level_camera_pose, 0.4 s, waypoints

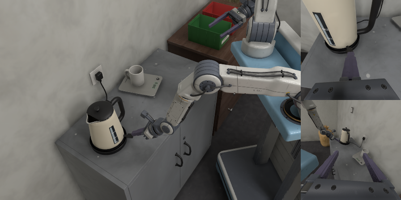R 257 776 1178, -86 32 -41, -46 -11 88, 80. L -156 1062 806, -69 64 34, 44 0 90, 0. Camera 1128, -5 72 69, 100 8 0
R564694545414532459454489588080 L461766452431564534544500590000

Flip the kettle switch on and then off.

L458771453431564534544500590000
